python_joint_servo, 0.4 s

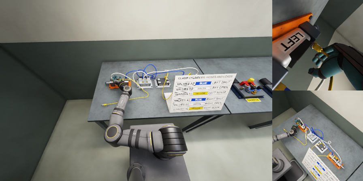R joints -88 101 -79 103 11 -49 2, 598 285 954, 98 -9 -16, 9 100 0, 17, tips 13 25 105, 20 54 105, 5 54 105. Torso joints 581. Base. Camera 12 156 1543, 59 -3 -81, -6 -100 0
arm.servo_j([-1.533, 1.768, -1.385, 1.795, 0.185, -0.850, 0.031])
arm.gripper.move(0.017)
arm.move_thumb(0.013, 0.025, 0.105)
arm.move_index(0.020, 0.054, 0.105)
arm.move_middle(0.005, 0.054, 0.105)
torso.move(0.581)
base.move(0.000, 0.000, 0.000)

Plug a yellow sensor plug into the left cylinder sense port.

arm.servo_j([-1.539, 1.765, -1.385, 1.803, 0.183, -0.851, 0.032])
arm.move_thumb(0.013, 0.026, 0.105)
arm.move_middle(0.005, 0.053, 0.106)
